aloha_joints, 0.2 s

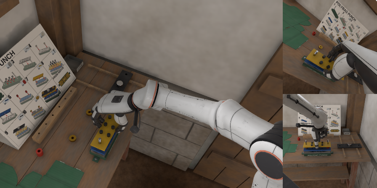R joints 78 12 114 37 32 -75, 270 -541 90, 2 -1 -100, 69 -72 2, 52, tips 21 30 176, 34 103 178, 8 103 177, -14 57 86, -30 57 78. Torso joints 460. Base. Camera 487 -39 997, -35 -52 -78, -90 42 12
[1.357, 0.206, 1.992, 0.639, 0.554, -1.309, 0.38, 0.021, 0.030, 0.176, 0.034, 0.103, 0.178, 0.008, 0.103, 0.177, -0.014, 0.057, 0.086, -0.030, 0.057, 0.078, 0.460, 0.000, 0.000, 0.000]

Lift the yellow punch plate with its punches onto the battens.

[1.357, 0.205, 1.992, 0.637, 0.554, -1.307, 0.27, 0.024, 0.056, 0.170, 0.032, 0.090, 0.175, 0.008, 0.090, 0.173, -0.014, 0.058, 0.083, -0.030, 0.058, 0.075, 0.460, 0.000, 0.000, 0.000]
